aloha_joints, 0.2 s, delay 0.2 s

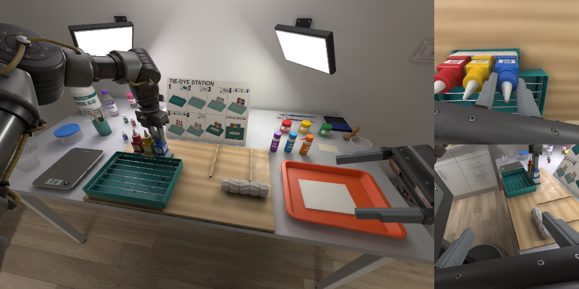R joints 44 74 -10 141 -51 33 -86, 354 -220 301, 13 90 -42, 99 -13 3, 110. L joints 114 21 -132 68 -68 32 -63, 642 303 138, 0 0 -100, -31 -95 0, 30. Torso joints 605. Camera 134 9 560, 76 8 -65, 11 -99 0
[1.992, 0.365, -2.300, 1.189, -1.179, 0.566, -1.093, 0.27, 0.768, 1.296, -0.171, 2.461, -0.884, 0.576, -1.493, 1.00, 0.605]

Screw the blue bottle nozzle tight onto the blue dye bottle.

[1.983, 0.363, -2.296, 1.177, -1.184, 0.565, -1.804, 0.41, 0.767, 1.294, -0.173, 2.461, -0.885, 0.573, -1.496, 1.00, 0.606]
